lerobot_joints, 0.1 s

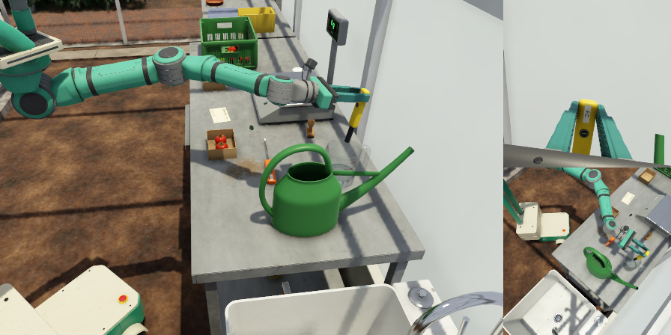R joints 34 97 96 52 156 48 -81, 680 -819 1244, 78 -60 -19, -61 -79 0, 31. Camera -404 -1224 1826, 62 48 -62, 61 -79 0
{"j1.pos": 33.8, "j2.pos": 97.4, "j3.pos": 96.4, "j4.pos": 52.0, "j5.pos": 156.4, "j6.pos": 48.3, "j7.pos": -81.3, "grip.pos": 24}

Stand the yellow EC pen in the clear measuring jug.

{"j1.pos": 33.7, "j2.pos": 96.8, "j3.pos": 96.5, "j4.pos": 52.0, "j5.pos": 157.0, "j6.pos": 47.8, "j7.pos": -81.6, "grip.pos": 0}
